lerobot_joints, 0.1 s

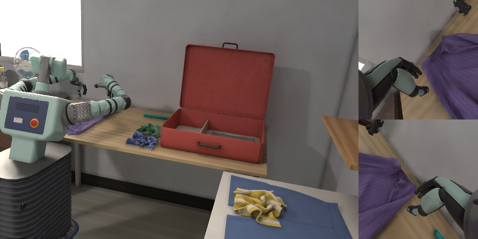R joints 100 49 -53 81 81 -88 68, 732 -116 126, 14 0 -99, 98 17 14, 33, tips 12 17 105, 18 62 105, 3 62 106. L joints 103 48 -56 80 81 -87 69, 734 102 125, 13 0 -99, -98 18 -13, 33, tips 12 -17 104, 18 -62 105, 3 -62 105. Torso joints 86. Base. Camera -1358 -1100 748, 93 21 -31, 24 -97 8
{"right_j1.pos": 100.1, "right_j2.pos": 49.0, "right_j3.pos": -52.6, "right_j4.pos": 81.3, "right_j5.pos": 80.7, "right_j6.pos": -88.3, "right_j7.pos": 68.2, "right_grip.pos": 41, "right_thumb_x.pos": 12.5, "right_thumb_y.pos": 16.9, "right_thumb_z.pos": 104.6, "right_index_x.pos": 18.0, "right_index_y.pos": 62.5, "right_index_z.pos": 105.4, "right_middle_x.pos": 3.2, "right_middle_y.pos": 61.9, "right_middle_z.pos": 105.5, "left_j1.pos": 102.6, "left_j2.pos": 47.8, "left_j3.pos": -55.8, "left_j4.pos": 79.6, "left_j5.pos": 81.5, "left_j6.pos": -86.9, "left_j7.pos": 68.8, "left_grip.pos": 40, "left_thumb_x.pos": 12.3, "left_thumb_y.pos": -16.9, "left_thumb_z.pos": 104.3, "left_index_x.pos": 17.8, "left_index_y.pos": -62.1, "left_index_z.pos": 105.4, "left_middle_x.pos": 3.4, "left_middle_y.pos": -62.2, "left_middle_z.pos": 105.2, "t1.pos": 85.6, "forward.pos": 0.0, "left.pos": 0.0, "turn_left.pos": 0.0}

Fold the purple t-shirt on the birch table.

{"right_j1.pos": 100.2, "right_j2.pos": 49.3, "right_j3.pos": -52.6, "right_j4.pos": 81.9, "right_j5.pos": 80.9, "right_j6.pos": -88.6, "right_j7.pos": 68.6, "right_grip.pos": 41, "right_thumb_x.pos": 12.7, "right_thumb_y.pos": 17.4, "right_thumb_z.pos": 104.7, "right_index_x.pos": 18.0, "right_index_y.pos": 62.5, "right_index_z.pos": 105.4, "right_middle_x.pos": 3.2, "right_middle_y.pos": 61.1, "right_middle_z.pos": 105.5, "left_j1.pos": 102.6, "left_j2.pos": 48.1, "left_j3.pos": -55.8, "left_j4.pos": 80.3, "left_j5.pos": 81.6, "left_j6.pos": -87.2, "left_j7.pos": 69.3, "left_grip.pos": 41, "left_thumb_x.pos": 12.5, "left_thumb_y.pos": -17.4, "left_thumb_z.pos": 104.4, "left_index_x.pos": 17.7, "left_index_y.pos": -62.1, "left_index_z.pos": 105.4, "left_middle_x.pos": 3.4, "left_middle_y.pos": -62.3, "left_middle_z.pos": 105.2, "t1.pos": 85.6, "forward.pos": 43.5, "left.pos": 0.0, "turn_left.pos": -0.1}
